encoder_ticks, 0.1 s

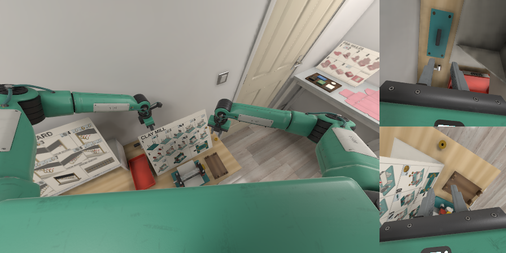R joints 60 43 -84 106 -115 82 91, 521 -185 203, 0 0 -100, -45 -89 0, 32. L joints 86 35 -118 90 -94 60 -8, 597 207 186, -1 0 -100, -91 -42 1, 32. Torso joints 909. Base. Camera 129 -5 839, 58 -4 -82, -6 -100 0
2736,2534,1094,3257,741,2985,3078,32,3022,2447,708,3077,978,2731,1959,32,909,0,0,2048

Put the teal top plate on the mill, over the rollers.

2736,2533,1094,3256,741,2985,3078,32,2968,2412,708,3003,964,2695,1938,32,909,0,0,2048
